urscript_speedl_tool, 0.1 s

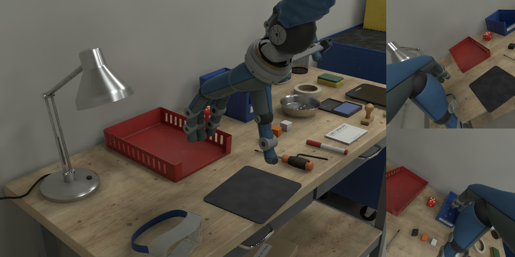R 299 453 1494, 0 100 0, -71 0 70, 154, tips 26 -17 196, 37 167 199, 7 168 200, -22 168 194. L 87 502 967, 0 100 0, 71 0 -70, 154, tips 26 17 196, 37 -167 198, 7 -168 200, -22 -169 194. Camera 759, -1 44 90, 100 2 0

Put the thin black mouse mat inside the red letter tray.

speedl(in_tool([0.004, -0.009, -0.078, 0.00, 0.00, 0.00]), a=5) # right
rq_move(0) # right
set_thumb([0.000, 0.000, 0.000]) # right
set_index([0.000, 0.000, 0.000]) # right
set_middle([0.000, 0.000, 0.000]) # right
set_ring([0.000, 0.000, 0.000]) # right
speedl(in_tool([0.000, 0.000, 0.000, 0.00, 0.00, 0.00]), a=5) # left
rq_move(0) # left
set_thumb([0.000, 0.000, 0.000]) # left
set_index([0.000, 0.000, 0.000]) # left
set_middle([0.000, 0.000, 0.000]) # left
set_ring([0.000, 0.000, 0.000]) # left
